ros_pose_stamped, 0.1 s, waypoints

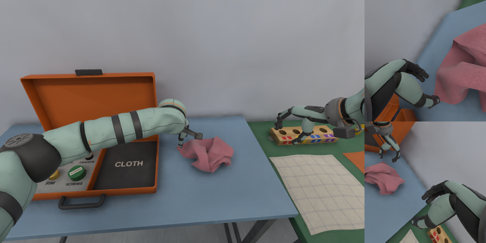R 488 -323 165, 7 12 -99, 93 35 11, 44, tips 12 11 105, 18 67 105, 3 68 105. L 596 -42 46, 0 0 -100, -96 28 0, 44, tips 13 -11 104, 18 -68 106, 4 -68 105. Base. Camera 165 -8 492, 76 -6 -64, -6 -100 1
right_pose: {position: {x: 0.4885, y: -0.3233, z: 0.1647}, orientation: {x: -0.565, y: -0.822, z: -0.071, w: 0.007}}
right_gripper: {position: 0.0436}
right_thumb: {thumb_x: 0.0124, thumb_y: 0.0113, thumb_z: 0.1045}
right_index: {index_x: 0.0176, index_y: 0.0673, index_z: 0.1053}
right_middle: {middle_x: 0.0031, middle_y: 0.0676, middle_z: 0.1049}
left_pose: {position: {x: 0.5960, y: -0.0420, z: 0.0464}, orientation: {x: 0.599, y: -0.801, z: -0.001, w: 0.000}}
left_gripper: {position: 0.0443}
left_thumb: {thumb_x: 0.0129, thumb_y: -0.0108, thumb_z: 0.1041}
left_index: {index_x: 0.0177, index_y: -0.0676, index_z: 0.1055}
left_middle: {middle_x: 0.0037, middle_y: -0.0678, middle_z: 0.1051}
base: {forward: 0.0000, left: 0.0000, turn_left: 0.000}

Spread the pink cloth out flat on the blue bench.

right_pose: {position: {x: 0.4855, y: -0.3224, z: 0.1622}, orientation: {x: -0.568, y: -0.816, z: -0.097, w: 0.033}}
right_gripper: {position: 0.0432}
right_thumb: {thumb_x: 0.0125, thumb_y: 0.0111, thumb_z: 0.1045}
right_index: {index_x: 0.0176, index_y: 0.0677, index_z: 0.1053}
right_middle: {middle_x: 0.0032, middle_y: 0.0677, middle_z: 0.1049}
left_pose: {position: {x: 0.5961, y: -0.0417, z: 0.0353}, orientation: {x: 0.599, y: -0.801, z: 0.000, w: 0.000}}
left_gripper: {position: 0.0444}
left_thumb: {thumb_x: 0.0131, thumb_y: -0.0108, thumb_z: 0.1041}
left_index: {index_x: 0.0176, index_y: -0.0677, index_z: 0.1055}
left_middle: {middle_x: 0.0037, middle_y: -0.0680, middle_z: 0.1050}
base: {forward: 0.0000, left: 0.0001, turn_left: 0.000}
